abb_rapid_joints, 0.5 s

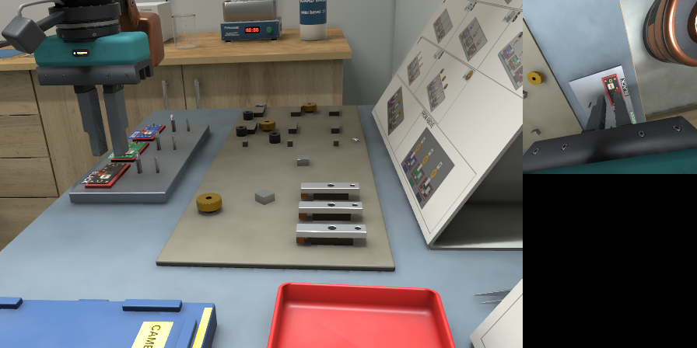R joints 7 2 104 0 73 -79, 664 -75 55, 0 0 -100, -95 31 0, 15. Camera 769 -625 230, 11 92 -38, 99 -14 -5
MoveAbsJ [7.1,2.0,104.3,0.2,73.4,-79.1], vmax, fine, tool0;
g_MoveTo 15.3;

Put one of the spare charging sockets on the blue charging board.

MoveAbsJ [-0.1,11.2,92.3,0.2,76.3,-22.0], vmax, fine, tool0;
